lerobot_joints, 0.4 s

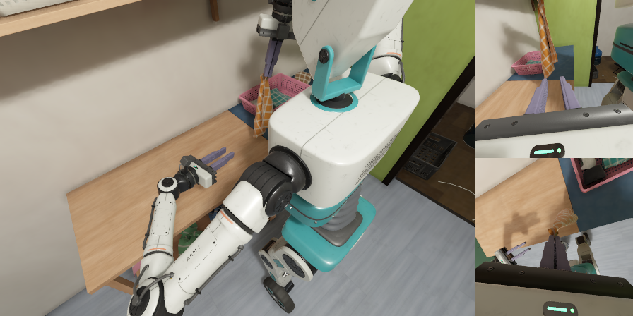R joints 148 38 -110 107 -45 82 95, 376 -111 401, 13 20 -97, -52 -82 -24, 2. L joints -7 71 -13 122 141 -48 -86, 349 133 189, 14 -96 -23, -99 -14 0, 30. Torso joints 371. Base. Camera -118 419 773, 54 -38 -75, -66 -75 -9
{"right_j1.pos": 147.7, "right_j2.pos": 38.3, "right_j3.pos": -110.3, "right_j4.pos": 106.6, "right_j5.pos": -45.1, "right_j6.pos": 82.3, "right_j7.pos": 95.1, "right_grip.pos": 2, "left_j1.pos": -6.8, "left_j2.pos": 71.0, "left_j3.pos": -12.5, "left_j4.pos": 121.7, "left_j5.pos": 140.8, "left_j6.pos": -47.5, "left_j7.pos": -85.7, "left_grip.pos": 23, "t1.pos": 371.1, "forward.pos": 0.0, "left.pos": 0.0, "turn_left.pos": 0.0}

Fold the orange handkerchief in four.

{"right_j1.pos": 147.7, "right_j2.pos": 38.4, "right_j3.pos": -110.3, "right_j4.pos": 106.6, "right_j5.pos": -45.1, "right_j6.pos": 82.3, "right_j7.pos": 95.2, "right_grip.pos": 0, "left_j1.pos": -0.7, "left_j2.pos": 68.6, "left_j3.pos": -24.3, "left_j4.pos": 132.9, "left_j5.pos": 126.1, "left_j6.pos": -30.4, "left_j7.pos": -72.4, "left_grip.pos": 23, "t1.pos": 370.9, "forward.pos": 0.0, "left.pos": 0.0, "turn_left.pos": 0.0}
